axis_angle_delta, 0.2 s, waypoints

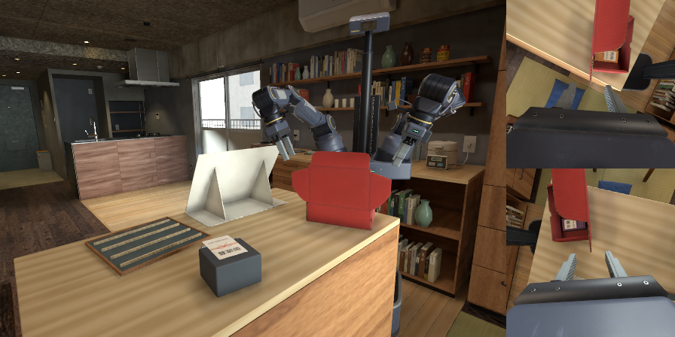R 646 -186 1054, -10 38 -92, 99 0 -10, 55. L 646 167 1055, -10 -38 -92, -99 0 10, 55. Base. Camera 1612 163 1206, -87 -45 -19, -45 89 -2

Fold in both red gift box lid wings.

right position: -0.8 2.5 -6.0; rotation: -0.55 -0.16 -0.82 0.4
left position: -0.7 -2.6 -6.2; rotation: 0.69 -0.26 0.67 0.3
base: 0.1 0.1 0.0
